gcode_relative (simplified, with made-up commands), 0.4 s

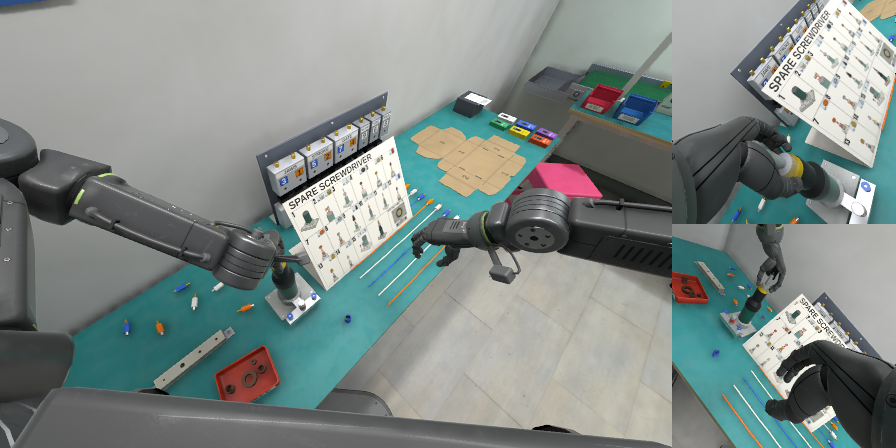R 403 -167 257, 0 0 -100, 50 87 0, 31, tips 13 18 105, 20 61 105, 5 61 105, -8 34 56, -18 33 50. L 396 152 216, 1 -7 -100, -96 -29 1, 32, tips 12 -17 105, 20 -62 105, 5 -61 105, -8 -34 55, -18 -33 50. Base. Head 4 52. Camera 129 5 703, 61 5 -79, 8 -100 0

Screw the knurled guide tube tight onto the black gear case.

T1 G91 G1 X-0.4 Y-0.3 Z0.1 A0.0 B0.0 C0.0 S30.5
T2 G91 G1 X0.4 Y5.8 Z1.5 A1.5 B-0.1 C37.6 S32.1
